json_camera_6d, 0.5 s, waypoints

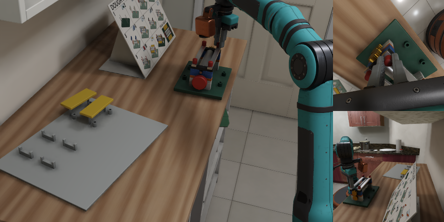R 198 -255 1642, -6 83 55, 69 43 -58, 15. Camera 807, 6 -83 -55
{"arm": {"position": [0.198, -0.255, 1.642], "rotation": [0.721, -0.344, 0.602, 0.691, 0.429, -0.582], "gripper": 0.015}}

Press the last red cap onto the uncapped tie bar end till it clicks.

{"arm": {"position": [0.197, -0.236, 1.654], "rotation": [0.720, -0.345, 0.602, 0.691, 0.430, -0.581], "gripper": 0.000}}
